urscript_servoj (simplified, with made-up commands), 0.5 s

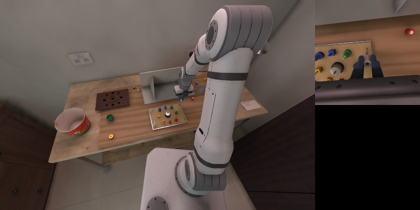R joints -4 27 119 0 34 -13, 510 34 922, 0 0 -100, 31 -95 0, 15. Torso joints 521. Base. Head 5 54. Camera -4 156 1543, 59 5 -81, 8 -100 0
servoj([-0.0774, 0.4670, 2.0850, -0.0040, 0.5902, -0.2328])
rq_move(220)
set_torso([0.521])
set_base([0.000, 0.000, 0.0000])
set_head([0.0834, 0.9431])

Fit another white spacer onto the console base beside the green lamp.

servoj([-0.0794, 0.4794, 2.0859, 0.0004, 0.5776, -0.2338])
rq_move(255)
set_base([0.000, 0.000, -0.0005])
set_head([0.0819, 0.9429])
